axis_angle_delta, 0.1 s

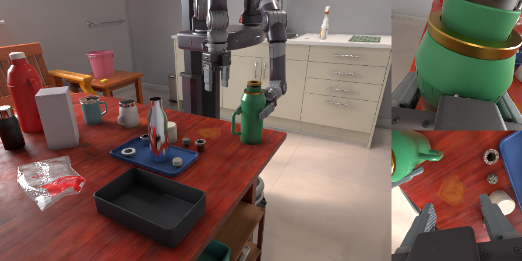R 254 -370 968, -1 0 -100, -16 -99 0, 70. L 360 -299 862, 3 -98 -21, -100 -3 0, 87. Base. Camera 894 -1172 1252, -62 66 -41, 74 67 -3

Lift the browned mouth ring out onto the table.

right position: 4.9 3.7 2.5; rotation: 0.23 -0.21 0.95 1.6
left position: 0.0 0.0 0.0; rotation: 0.77 -0.62 -0.15 0.1; gripper: 7.3
base: 0.0 0.0 0.0
